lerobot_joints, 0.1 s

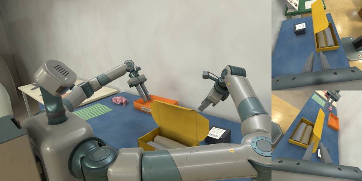R joints 93 50 -68 93 -68 74 -59, 677 -194 334, 23 65 -72, 92 9 38, 27. L joints 91 42 -70 69 113 -91 -57, 718 243 263, 1 -56 -83, -100 -2 0, 25. Torso joints 622. Base. Camera -156 -707 751, 61 73 -31, 74 -66 -11
{"right_j1.pos": 92.9, "right_j2.pos": 50.3, "right_j3.pos": -68.0, "right_j4.pos": 92.7, "right_j5.pos": -67.9, "right_j6.pos": 74.1, "right_j7.pos": -59.1, "right_grip.pos": 21, "left_j1.pos": 90.8, "left_j2.pos": 41.7, "left_j3.pos": -70.1, "left_j4.pos": 69.2, "left_j5.pos": 112.9, "left_j6.pos": -91.4, "left_j7.pos": -57.3, "left_grip.pos": 20, "t1.pos": 621.8, "forward.pos": 0.0, "left.pos": 0.0, "turn_left.pos": 0.0}

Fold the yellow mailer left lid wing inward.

{"right_j1.pos": 97.4, "right_j2.pos": 44.4, "right_j3.pos": -71.5, "right_j4.pos": 83.0, "right_j5.pos": -67.2, "right_j6.pos": 84.3, "right_j7.pos": -55.7, "right_grip.pos": 18, "left_j1.pos": 91.7, "left_j2.pos": 41.3, "left_j3.pos": -70.7, "left_j4.pos": 69.6, "left_j5.pos": 112.0, "left_j6.pos": -92.0, "left_j7.pos": -56.4, "left_grip.pos": 20, "t1.pos": 621.8, "forward.pos": 0.0, "left.pos": -0.2, "turn_left.pos": 0.0}
